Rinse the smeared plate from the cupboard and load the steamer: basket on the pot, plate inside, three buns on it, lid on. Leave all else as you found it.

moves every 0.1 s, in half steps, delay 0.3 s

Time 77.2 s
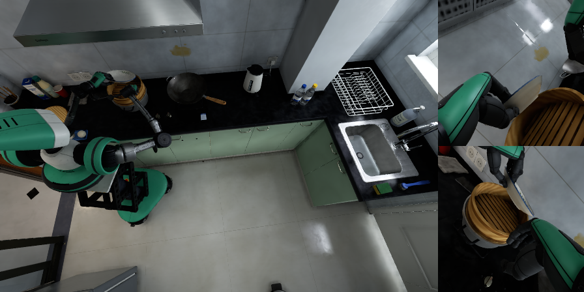C566 R360743444496600508458491590032t515523624i521570626m504570625r488571622l472573609e416747366 L323735472529576557453564439000t516464623i520450625m506453624r487454622l472452609e243766392

Rt500490502i501512502m500507502r500494497l500498500
Rt500478502i501522502m500519503r501480484l503484494
Rt500471499i502529498m501529501r502471465l507468477
Rt501475497m502528498r502478452l506470459
Ri501513497r502490467l503485460
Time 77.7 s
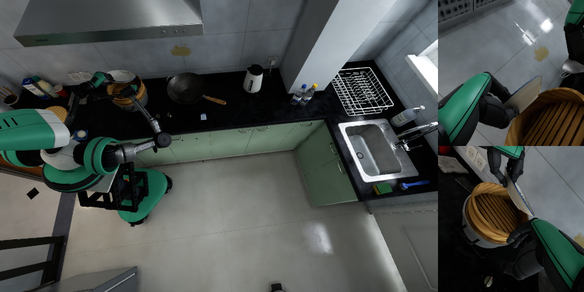C566 R360743444496600508458491590038t515520625i521575627m504572626r488569621l472573609e416747366 L323735472529576557453564439000t516464623i520450625m506453624r487454622l472452609e243766392

Rr501499485
Rl500500493
Rr500501496l500501497
L503512498503502500500
Rr500500498 L509534498503506500500t501462479m499506497l501502499
